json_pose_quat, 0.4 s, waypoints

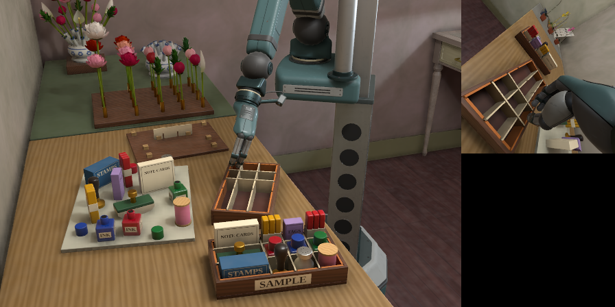R 157 597 80, 27 8 -96, -19 98 3, 15, tips 15 32 124, 21 62 125, 4 62 125. Base. Camera -133 1672 637, 25 -86 -44, -96 -26 -2
{"arm": {"position": [0.157, 0.597, 0.080], "rotation": [0.142, -0.092, 0.985, 0.029], "gripper": 0.015, "thumb": [0.015, 0.032, 0.124], "index": [0.021, 0.062, 0.125], "middle": [0.004, 0.062, 0.125]}, "base": [0.000, 0.000, 0.000]}

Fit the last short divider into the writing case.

{"arm": {"position": [0.283, 0.488, 0.081], "rotation": [0.202, -0.186, 0.952, -0.134]}}
